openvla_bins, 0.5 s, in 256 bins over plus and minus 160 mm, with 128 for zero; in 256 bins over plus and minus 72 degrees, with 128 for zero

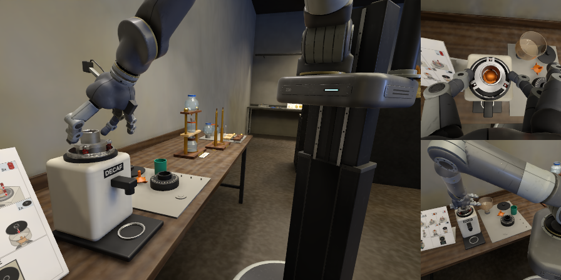R -310 -20 559, -61 69 38, 33 -22 92, 74, tips 0 -50 176, 30 117 163, 0 48 178, -30 117 163. Base. Camera 388, 3 -98 -21

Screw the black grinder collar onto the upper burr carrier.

132 95 127 134 119 120 127 128 128 128 128 132 125 128 128 128 128 129 127 128 128 128
